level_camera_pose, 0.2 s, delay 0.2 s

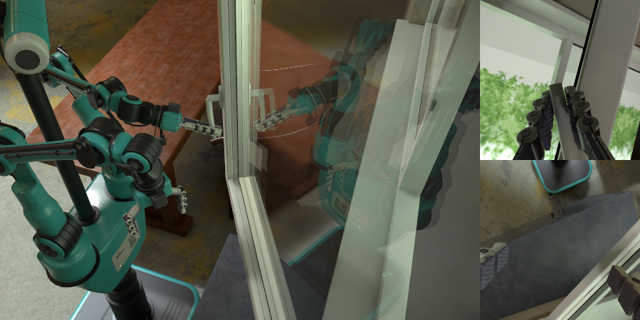R -211 955 675, 0 100 1, 82 0 57, 116. L -86 962 1017, 94 33 -1, -14 45 88, 16. Camera 2343, -1 73 68, 100 1 0
R447739419500600501582500557116 L479740504594533499486545588016

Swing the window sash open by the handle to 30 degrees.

R447739419500600500582500557116 L477744514592537513482510598000
